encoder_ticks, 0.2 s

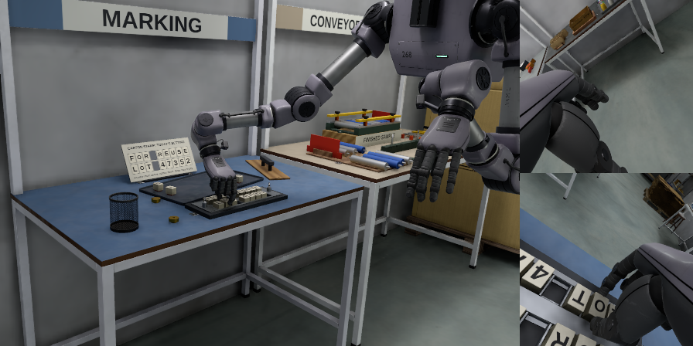R joints 34 17 48 47 -98 -113, 495 -339 36, 1 0 -100, -22 98 0, 13, tips 15 27 124, 22 65 125, 5 44 63, -12 42 56, -28 40 51. L joints -4 7 139 -9 -101 23, 380 331 260, 1 0 -100, -91 -42 -1, 96, tips 15 12 123, 26 -105 124, 5 -106 125, -16 -106 122, -40 -102 103. Torso joints 509. Base. Camera 1072 939 501, -46 -85 -26, -88 47 5
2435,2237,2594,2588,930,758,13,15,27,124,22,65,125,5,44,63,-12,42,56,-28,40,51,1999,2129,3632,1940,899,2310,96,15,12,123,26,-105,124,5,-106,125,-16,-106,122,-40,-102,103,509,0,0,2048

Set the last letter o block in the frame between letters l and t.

2438,2236,2585,2586,934,753,0,17,39,121,21,54,122,5,45,63,-12,43,56,-28,41,51,1999,2129,3632,1941,899,2310,96,15,12,123,26,-105,124,5,-106,125,-16,-106,122,-40,-102,103,509,0,0,2048
